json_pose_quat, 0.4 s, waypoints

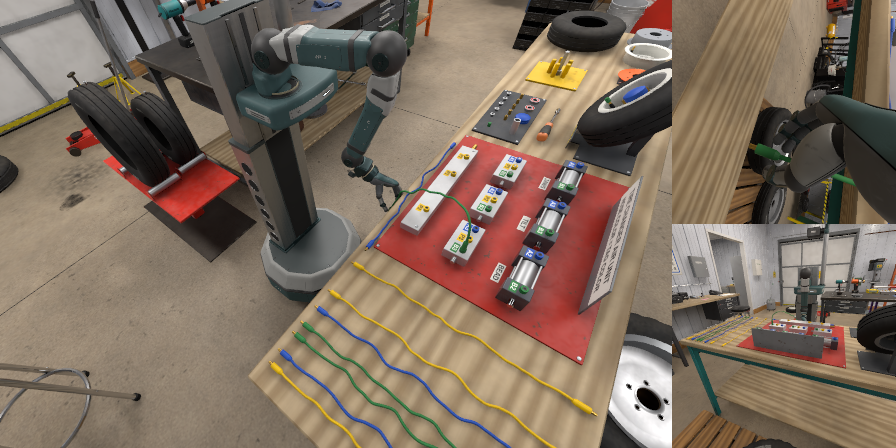R 443 80 729, 51 -39 -77, 54 84 -7, 27, tips 15 26 124, 24 68 125, 7 68 125. Base. Camera 811 -578 1570, -45 44 -78, 77 63 -8
{"arm": {"position": [0.443, 0.080, 0.729], "rotation": [0.316, 0.254, 0.905, -0.127], "gripper": 0.027, "thumb": [0.015, 0.026, 0.124], "index": [0.024, 0.068, 0.125], "middle": [0.007, 0.068, 0.125]}, "base": [0.000, 0.000, 0.000]}

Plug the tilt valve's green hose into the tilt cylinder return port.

{"arm": {"position": [0.443, 0.079, 0.729], "rotation": [0.316, 0.255, 0.905, -0.127], "gripper": 0.018, "thumb": [0.015, 0.030, 0.124], "index": [0.024, 0.064, 0.125], "middle": [0.007, 0.063, 0.125]}, "base": [0.000, 0.000, 0.001]}
